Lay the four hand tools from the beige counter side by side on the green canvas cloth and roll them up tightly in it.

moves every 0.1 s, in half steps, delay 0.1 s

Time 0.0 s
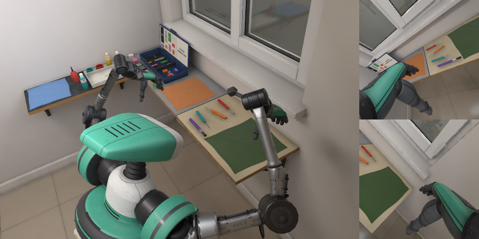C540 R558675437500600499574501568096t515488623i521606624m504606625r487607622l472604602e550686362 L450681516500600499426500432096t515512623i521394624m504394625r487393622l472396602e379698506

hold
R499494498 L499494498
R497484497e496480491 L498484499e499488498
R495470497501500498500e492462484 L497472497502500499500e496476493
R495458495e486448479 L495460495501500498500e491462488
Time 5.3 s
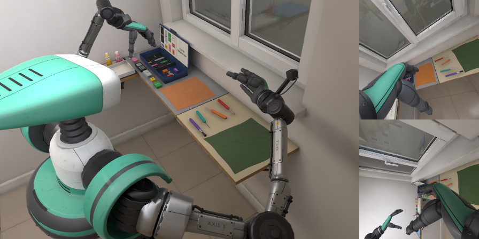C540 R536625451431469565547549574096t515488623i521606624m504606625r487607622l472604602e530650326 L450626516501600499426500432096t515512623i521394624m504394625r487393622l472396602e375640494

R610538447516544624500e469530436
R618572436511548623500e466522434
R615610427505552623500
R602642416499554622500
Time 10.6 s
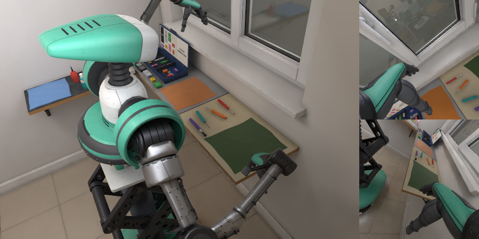C540 R547710411500600500480500598096t515488623i521606624m504606625r487607622l472604602e492675336 L505626562500600499411500455096t515512623i521394624m504394625r487395622l472396602e427640560

Li502500500m502500500r502562461l507560489
Lr502542450l507556459
Lr501515459l502527455
Lr501501482l501504471
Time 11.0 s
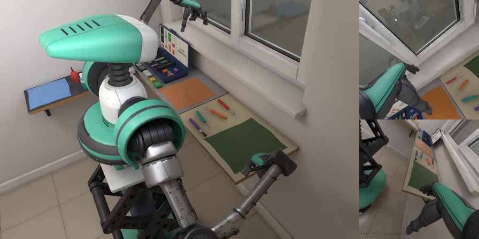C540 R547710411500600500480500598096t515488623i521606624m504606625r487607622l472604602e492675336 L505626562500600499411500455096t515512623i523394624m506394625r489460578l479462578e427640560

Ll500498490
Lr500500498
Rr500499500
Ri501500500m501500500r500482501l500495503
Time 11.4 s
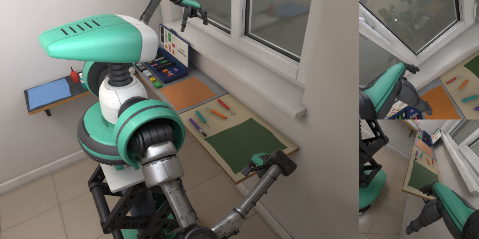C540 R547710411500600500480500598096t515488623i521606624m504606625r488606622l472604602e492675336 L505626562500600500411500455096t515512623i523394624m506394625r490459566l478461560e427640560

Ri502500500r501452490l503467506
Ri502500500m502500500r502439461l507440489
Rr502458450l507444459
Rl502473455
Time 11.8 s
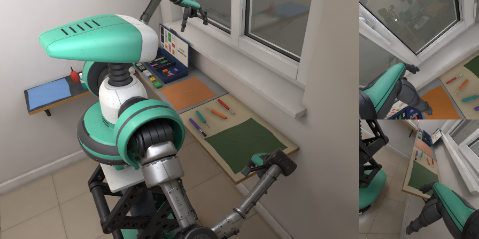C540 R547710411500600500480500598096t515488623i523606624m506606625r489542585l478542589e492675336 L505626562500600500411500455096t515512623i523394624m506394625r490459566l478461560e427640560

Rr501498482l501496474
hold
Rr500500498l501500498 L500502500t500498501i500502501m500502500
Rr500500498 L508524498t500496501i500504501l501500499e476502502
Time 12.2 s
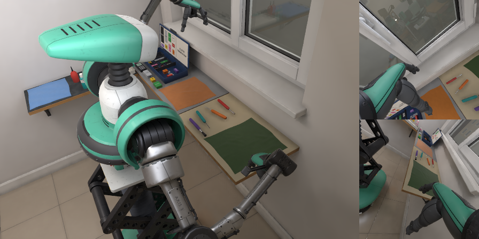C540 R547710411500600500480500598096t515488623i523606624m506606625r490540568l479538563e492675336 L505626562500600499411500455096t515512623i523395624m506394625r490459566l478461560e427640560

Rl500500498 L515554496t500499500l501500500e464506503
Rl500500498 L519580495t500496501i501504500m500505500e461518500
L524594496t500491502i500503501m500504500r500500499l500500499
L528598495t500496501i500501500m500501500r500501500l500500499
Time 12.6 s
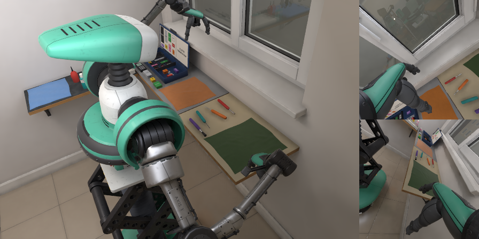C540 R547709411501600500480500598096t515488623i523606624m506606625r490540566l479539561e492675336 L509641561500600500411500455091t515506625i524400626m506399625r490459566l479461560e419644560

Rl500501499 L527602493t500496500i500504500m500505500l500501500
L527600493l500500501
L528600495502498499500t500496500i500505500m500506500
L528600495t500491500i500509500m500505500r500499500
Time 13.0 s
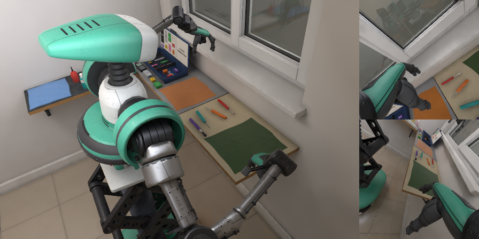C540 R547710411500600500480500598096t515488623i523606624m506606625r490540566l479539560e492675336 L515663560500600500411500455082t515501625i524405626m506404625r490460566l478461560e416650559

L527600493t500495500i500506500m500507500
L527600493t500492500i500508500m500511500
L527600493t500496500m500506500
L526600495t500492500i500504500m500505500e508530490
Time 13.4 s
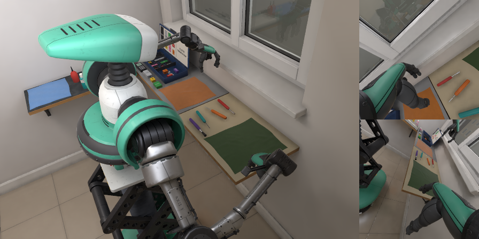C540 R547710411500600500480500598096t515488623i523606624m506606625r490540566l479539560e492675336 L520685558500600500411500454063t515493625i523415626m506414625r490460566l478461560e416657557

L528600495t500491500i500505500m500507500e511532487
L530600494500498500500t500491500i500509500m500510500e516536483
L531598494t500497499i500503499m500503499r500500499l501500499
L535598493t501485497i500508499m500508498r500500497l501500497
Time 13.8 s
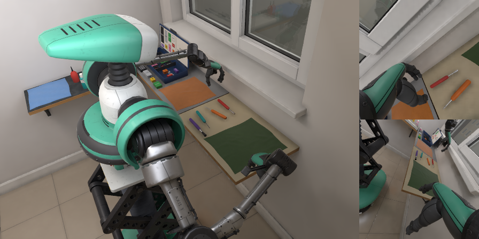C540 R547709411501600500480500598096t515488623i523606624m506606625r490540566l479539560e492675336 L526706557499600500411499454046t515483625i523422625m506423625r490460566l479461560e420665553

L539594490t500498500i500504500m500504500r500501500l501500500
L539582490t499498500i500504500r500500501l500500501
L535564491t499499500r500500501l500500501
L522536496t500490498i500504499m500503499r500499498l500500498
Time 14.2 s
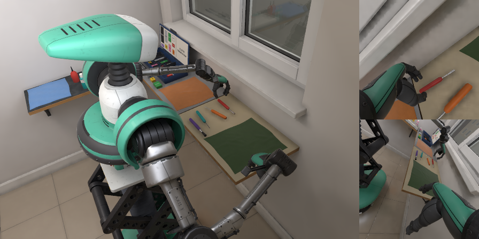C540 R547710411500600500480500598096t515488623i523606624m506606625r490540566l479539560e492675336 L534724555499600500411499454036t515478624i523427625m506427625r490460566l479461559e427673548

L508512498t500501500i500500501m501500500r500500501l501500500
Lt500504501i500500501m500500501r500500501l500500501
hold
hold
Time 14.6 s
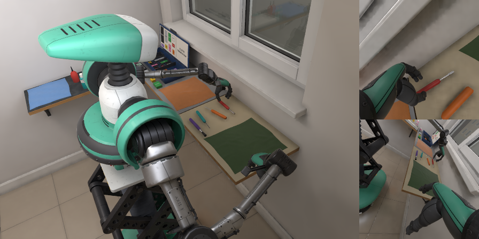C540 R547710411500600500480500598096t515488623i523606624m506606625r490540566l479539560e492675336 L535725555500600500411500454036t515478624i523428626m506427626r490460566l478461560e428674547

hold
L501498502
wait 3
L503516497500502500500t500499500i500501500m500501500
L505532495i500502500
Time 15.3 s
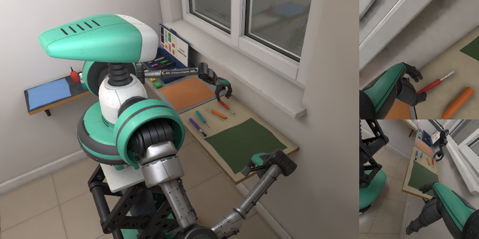C540 R547709411500600500480500598096t515488623i523606624m506606625r490540566l479539560e492675336 L536726555500600500411500454036t515478624i523428626m506427626r490460566l478461560e428674547

L503538495500504500500i500501500m500502500
L503532495
L501520498
L501508498
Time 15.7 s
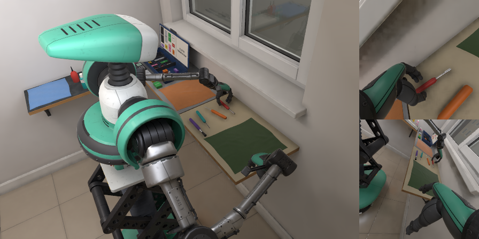C540 R547710411500600500480500598096t515488623i523606624m506606625r490540566l479539560e492675336 L536733554500600500410500456033t515478624i523429626m506429626r490460566l478461560e429676545

hold
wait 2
L498502501
L498504501
L500506500
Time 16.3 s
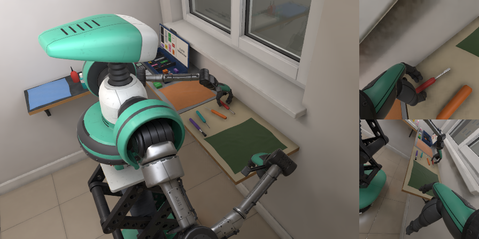C540 R547710411500600500480500598096t515488623i523606624m506606625r490540566l479539560e492675336 L536733554500600500410500456033t515478624i523429626m506429626r490460566l478461560e429676545

L500508500
L500508500
L500506500
L500500500
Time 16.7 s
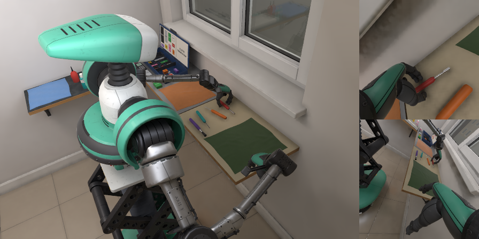C540 R547709411501600500480500598096t515488623i523606624m506606625r490540566l479539560e492675336 L536734554500600500410500456033t515478624i523430626m506430626r490460566l478461560e429676544

hold
Li500500499
hold
hold
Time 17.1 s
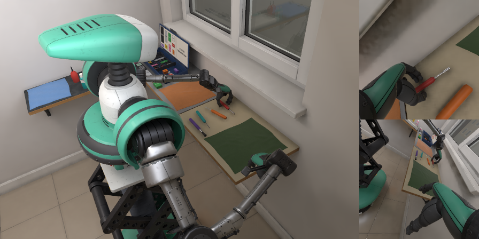C540 R547710411500600500480500598096t515488623i523606624m506606625r490540566l479539560e492675336 L536734554500600500410500456033t515477624i523429625m506430626r490460566l478461560e429676544

hold
Lt500495500i500504501m500506500
Lt500489500i500510501m500512500
Lt500488500i500511500m500512500
Lt500493500i500507500m500506500
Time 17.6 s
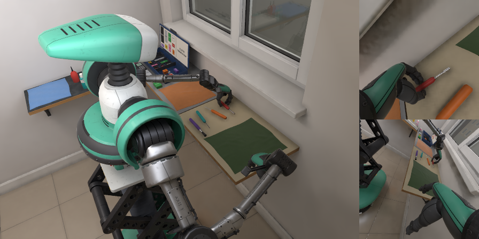C540 R547710411500600500480500598096t515488623i523606624m506606625r490540566l479539560e492675336 L536734554500600500410500456019t515470624i524436626m506438626r490460566l478461560e429676544

Lt500500499i500502499m500501499
Lt500494498i500503499m500504498r500500499l500500499
Lt501488496i499506498m500507497r500500497l501500497
Lt502483494i499507497m500508496
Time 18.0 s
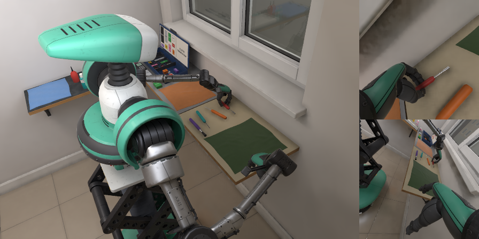C540 R547710411500600500480500598096t515488623i523606624m506606625r490540566l479539560e492675336 L536734554500600500410500456012t515468624i524440625m506441625r490460565l479461559e429676544

Lr500500497l501499497
Lt501484495i499508498m499509497r500500497
Lr500500497l500500498
Lm499509496r500500497l500500498
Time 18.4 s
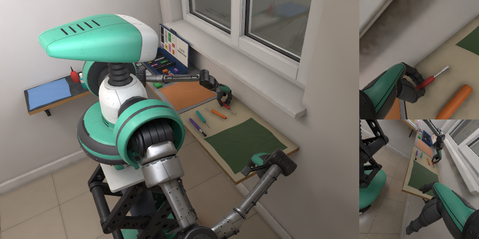C540 R547710411500600500480500598096t515488623i523606624m506606625r490540566l479539560e492675336 L536734554500600500410500456011t515467624i524441625m506441626r490460561l479460555e429676544

L498500499
Lr500499497l500499498
L499496498
L498470492
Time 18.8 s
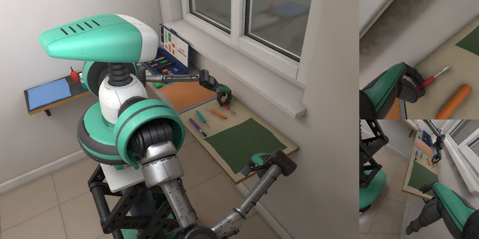C540 R547710411500600500480500598096t515488623i523606624m506606625r490540566l479539560e492675336 L536734553500600500410500456011t515467624i524441625m506442625r490459558l478459553e429676544

L497444480r500499498l500499498
L493446448
L489466418
L487486400m500508497r499498499
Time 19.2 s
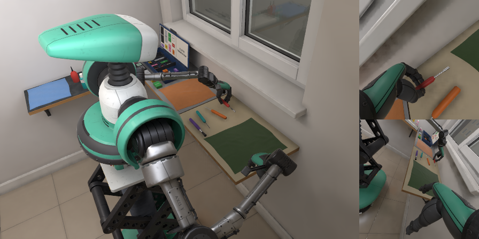C540 R547710411500600500480500598096t515488623i523606624m506606625r490540566l479539560e492675336 L535725543500600500410500456011t515467624i524441625m506442625r490458556l478458551e428676545

L488496396
L487500394
L488498396
L486500396500498500500e516522473
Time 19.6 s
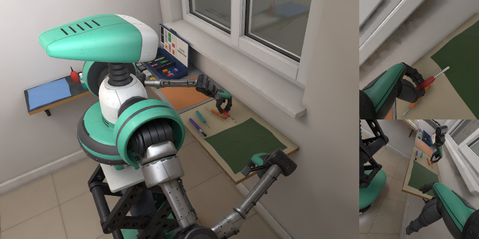C540 R547710411500600500480500598096t515488623i523606624m506606625r490540566l479539560e492675336 L532724521500600500410500456011t515467624i524441625m506441626r490457556l478458551e429682540

L486500396
L486498396
L485500394
L487500394499500502500
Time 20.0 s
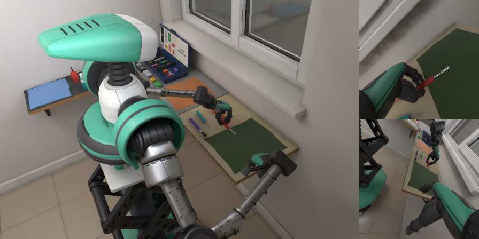C540 R547710411500600500480500598096t515488623i523606624m506606625r490540566l479539560e492675336 L529724502501600500411501455011t515467624i524441625m506441626r490457556l478458551e432685535

L488502396
L489514410
L489530426500500500500e515518463
L492544454
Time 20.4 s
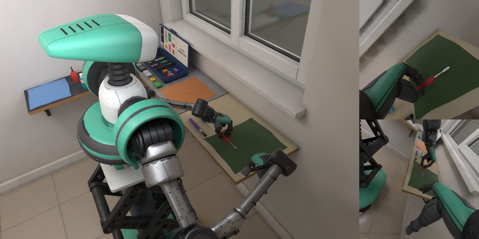C540 R547710411500600500480500598096t515488623i523606624m506606625r490540566l479539560e492675336 L526727479500600500411500455011t515467624i524441625m506441626r490457556l478458551e438692523

L496548478t501488496i499506498m500506497
L500534494t500496499i500502499m500502499
Lt500501500i500499500m500499500
L502500501t500501500i500498500m500499500
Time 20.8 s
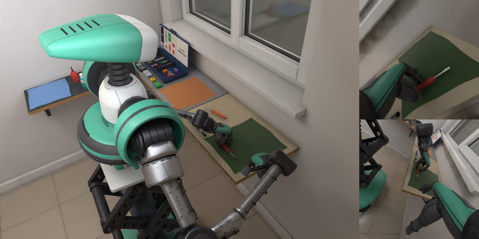C540 R547709411500600500480500598096t515488623i523606624m506606625r490540566l479539560e492675336 L526734477500600500411500455013t515469624i524440625m506441626r490457556l478458551e438694520

Lt500501500i500498500m500498500
Lt500502500i500497500m500497500
Lt500505500i500494500m500493500r500501501l500501501
Lr500501502
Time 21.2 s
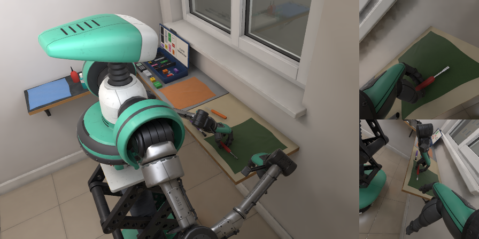C540 R547710411500600500480500598096t515488623i523606624m506606625r490540566l479539560e492675336 L526734477500600500411500455020t515471624i524436625m506437626r490457556l478459551e438693520

Lt500502500r500502506l501502505
Lm500499500r500501504l501501504
Lr500501507
L501494502l501501503
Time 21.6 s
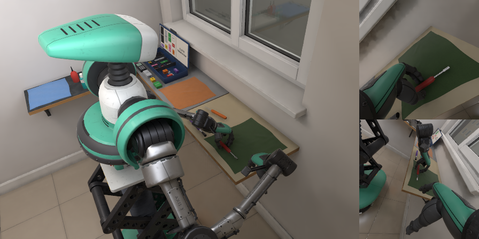C540 R547710411500600500480500598096t515488623i523606624m506606625r490540566l479539560e492675336 L526734477500600500411500455026t515474624i524433625m506433626r490459562l478460555e438693520

L500468508r500501503
L500444516500498500500t500501500i499499500m500499500r500500502l501501502
L499450546500494500500l500500502
L501470574500488500500i500499500m500498500e487482538
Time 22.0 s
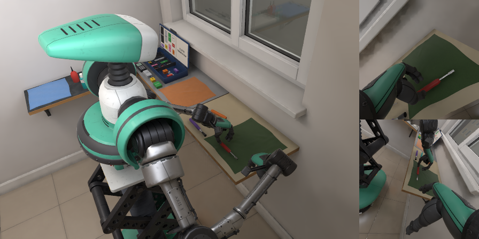C540 R547710411500600500480500598096t515488623i523606624m506606625r490540566l479539560e492675336 L527726481500600500411500454027t515474624i523432625m506432626r490460566l479462558e438692523

L501488593500486500500t500501500i500499500
L500498597500486500500t500502500i500498500m500498500
L501502599500486500500
L500502597500486500500t500502500i500498500m500498500
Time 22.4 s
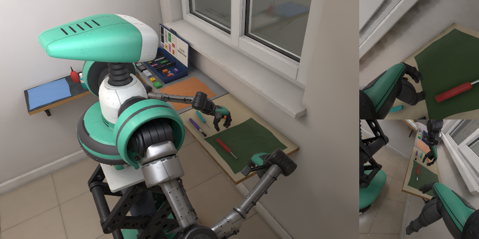C540 R547710411500600500480500598096t515488623i523606624m506606625r490540566l479539560e492675336 L527724502500600500417500445031t515476624i524430625m506430626r490460566l479461559e432688532

L500502597500488500500
L500502597500488500500t500502500i500498500m500498500e478476535
L500502597502486499500
L499502593502486499500
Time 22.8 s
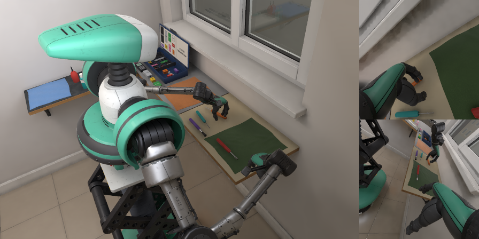C540 R547710411500600500480500598096t515488623i523606624m506606625r490540566l479539560e492675336 L527725522500600500423500437035t515478624i524428625m507428626r490459566l479461559e427684538

L499500577500490500500
L500500556500492500500
L500500531
hold
